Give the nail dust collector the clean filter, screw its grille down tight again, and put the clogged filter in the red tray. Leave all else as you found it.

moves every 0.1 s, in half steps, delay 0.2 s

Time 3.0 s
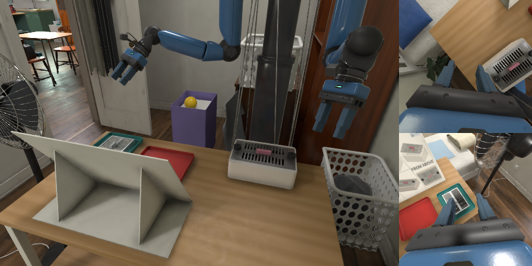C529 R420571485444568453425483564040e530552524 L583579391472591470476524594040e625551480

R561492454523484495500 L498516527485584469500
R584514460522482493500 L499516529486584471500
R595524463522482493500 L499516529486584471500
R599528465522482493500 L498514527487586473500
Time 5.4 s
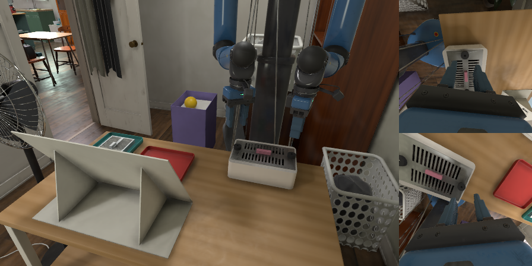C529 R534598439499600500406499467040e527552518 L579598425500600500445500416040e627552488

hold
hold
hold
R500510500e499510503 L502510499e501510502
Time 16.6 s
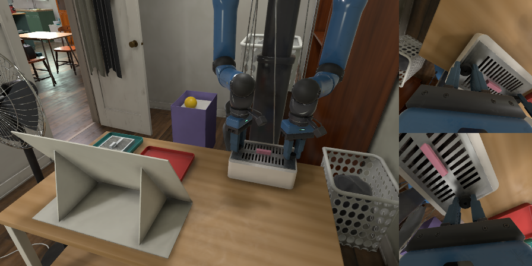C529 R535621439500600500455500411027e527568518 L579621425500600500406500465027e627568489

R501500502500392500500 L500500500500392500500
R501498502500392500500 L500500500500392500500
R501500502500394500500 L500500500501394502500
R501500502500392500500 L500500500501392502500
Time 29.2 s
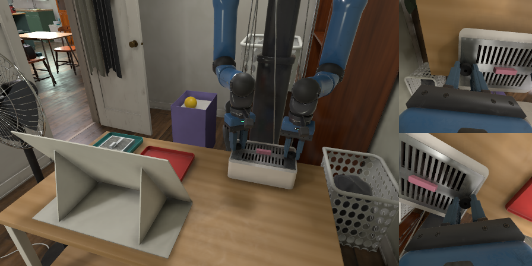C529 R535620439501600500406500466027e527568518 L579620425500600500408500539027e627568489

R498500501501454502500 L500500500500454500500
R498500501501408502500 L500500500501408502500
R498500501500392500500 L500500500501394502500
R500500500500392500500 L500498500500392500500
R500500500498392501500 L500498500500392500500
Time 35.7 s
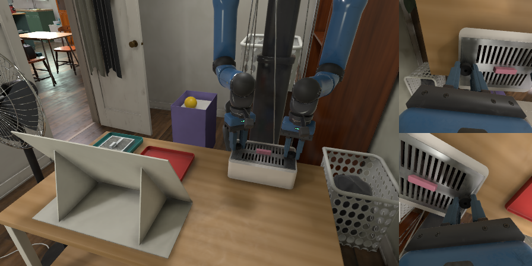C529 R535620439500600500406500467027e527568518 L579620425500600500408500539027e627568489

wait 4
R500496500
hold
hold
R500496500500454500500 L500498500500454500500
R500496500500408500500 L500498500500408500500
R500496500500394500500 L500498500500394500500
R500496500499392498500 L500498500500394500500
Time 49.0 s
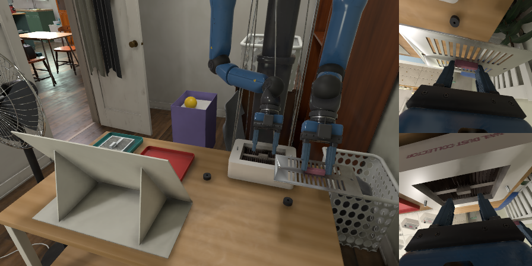C529 R557620429483581444596499471056e523568529 L579604383483581443596500472049e627568486

R500510500501500502500
R500506500501500502460
R500502500500500500460
R500500500500500500460
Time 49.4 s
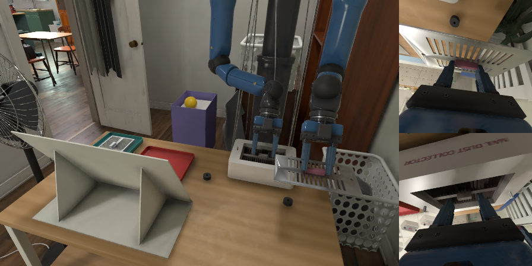C529 R557623429483581444596500471056e523568529 L579604383483581443596500472049e627568486

R501500502500500500460
R501500502500500500462
hold
hold
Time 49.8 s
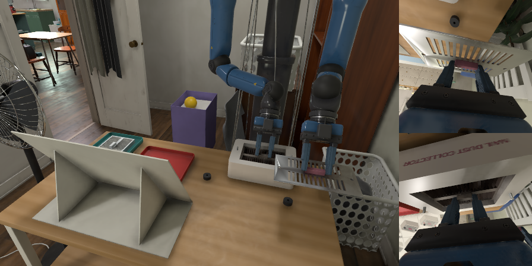C529 R557623429483581444596500471032e523568529 L579604383483581444596500472049e627568486

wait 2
R498496501
R498488501
R500478500
R500468500
R500460500
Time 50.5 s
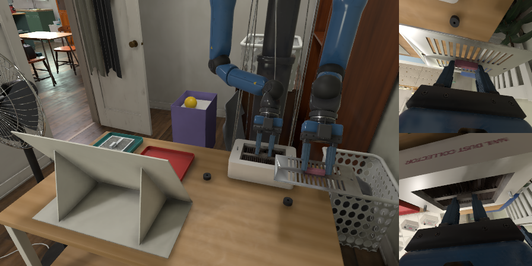C529 R557621429483581444596500471031e523568529 L579604383483581444596500472049e627568486

R499456498
R495456489500496500500
R487458475500492500500
R473472453502488499500
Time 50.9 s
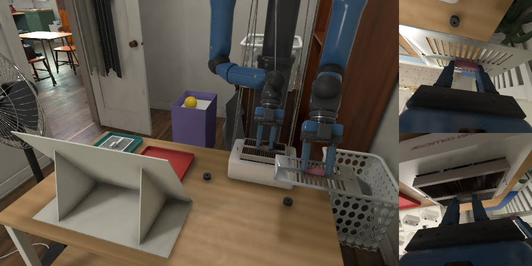C529 R556612428484581444596500472031e523568529 L579604383483581443596500472049e627568486

R461486435502484499500
R452494421501480502500
R449498414501476502500
R448500412500476500500
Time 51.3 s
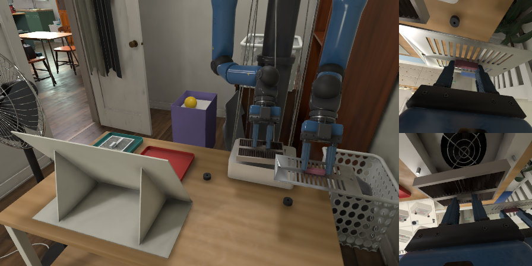C529 R548608415491582443599500484031e527568523 L579604383483581443596500472049e627568486

R446502416500476500500
R446514430500476500500
R446528445497476499500
R445548466497476499500
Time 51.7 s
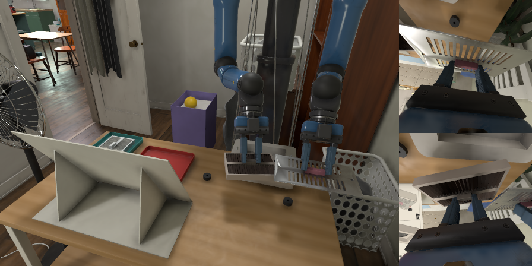C529 R537610396502582443600500503031e528567509 L579604383483581444596500472049e627568486

R446564487498478501500
R457570499498482501500
R471568502497488499500
R485556502498494501500
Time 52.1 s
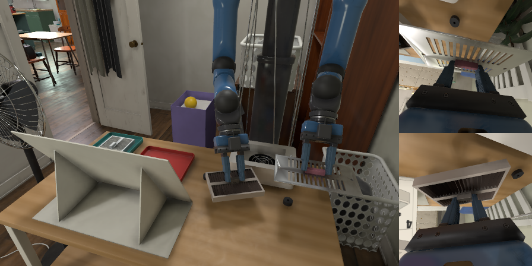C529 R525622391511581443598500520031e525566504 L579604383483581444596500472049e627568486

R495542503
R499524503
R501512502500500500517
R501504502
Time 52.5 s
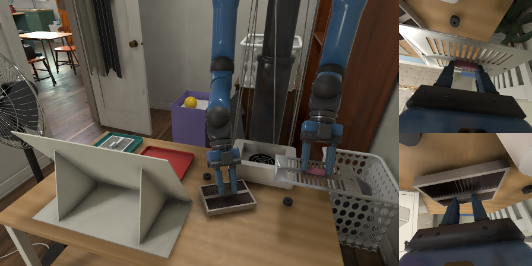C529 R523632392512581443597501522031e524565503 L579604383483581444596500472049e627568486

R501502502
hold
hold
hold
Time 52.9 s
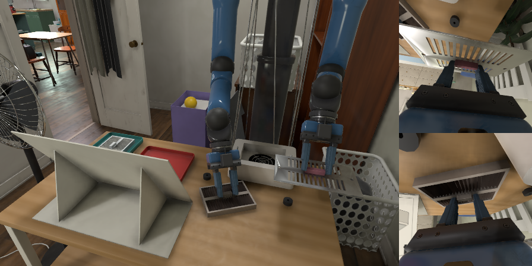C529 R523633392513581443597501522048e524565502 L579604383483581443596500472049e627568486

hold
hold
R500490500
R498478501502500499508
R493466507503502498500
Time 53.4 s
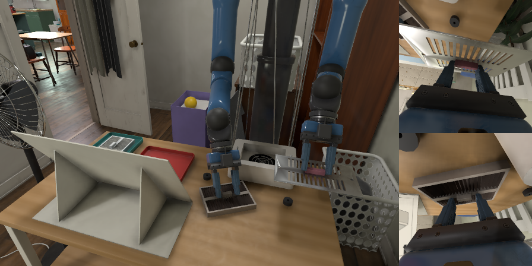C529 R523632392512581442597501522048e524565503 L579604383483581444596500472049e627568486

R483460514503508498500
R465470523508518497500
R449484532513526494500
R438494540516530495500
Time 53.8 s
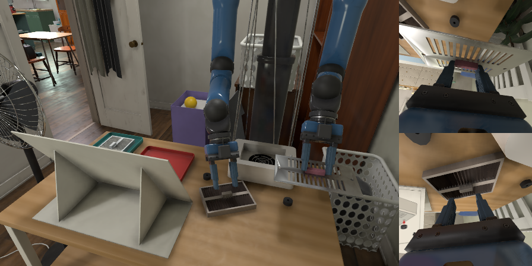C529 R519625395510583445599498515056e524566506 L579604383483581444596500472049e627568486

R431502544517534494500
R429504545516538495500
R429502545515538498500
R430502547515536498500
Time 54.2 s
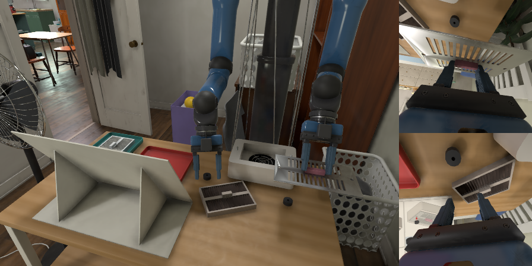C529 R504625404501589454599493489056e523567508 L579604383483581444596500472049e627568486

R430504547513538499500
R430504547512538500500
R429502545511538502500
R429502545511540502500
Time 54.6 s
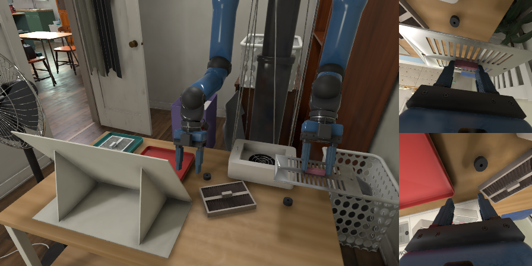C529 R488625414491593464592494461056e522567510 L579604383483581444596500472049e627568486

R429502545509540504500
R430502547508538505500
R430502547508538505500
R429500545506540506500
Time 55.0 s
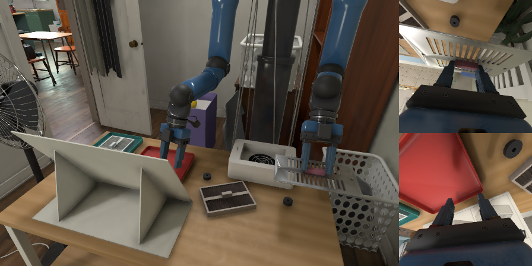C529 R472626424480595475576499435056e520567510 L579604383483581444596500472049e627568486

R431500544504540507500
R432500546504538510500
R430500547502538511500
R430500547502540511500
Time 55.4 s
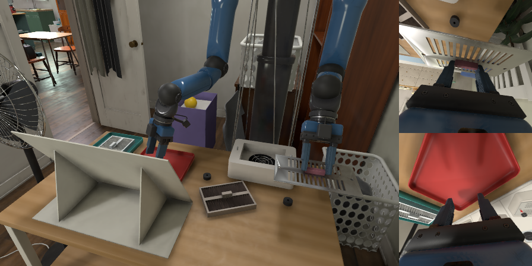C529 R457626434469594486553505415056e518566510 L579604383483581444596500472049e627568486

R430500547500540512500
R430500547499538513500
R429500545500536514500
R431498544498536515500
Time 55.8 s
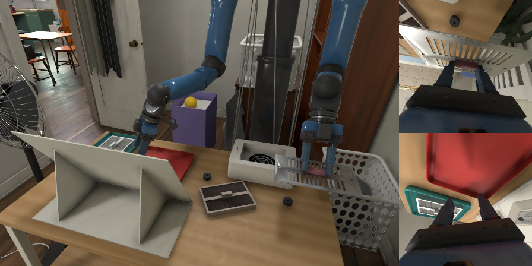C529 R441627445459591497524508403056e515566509 L579604383483581444596500472049e627568486

R432498546496536517500
R430498547496536517500
R432498546495536518500
R437498543495534518500
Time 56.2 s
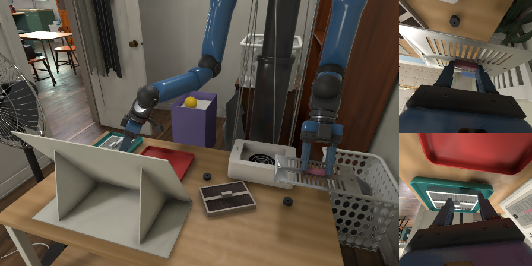C529 R425626455449586508496507400056e510565507 L579604383483581444596500472049e627568486

R441498538495528518500
R456498528497520514500
R476498518498512508500
R489498509498506504500
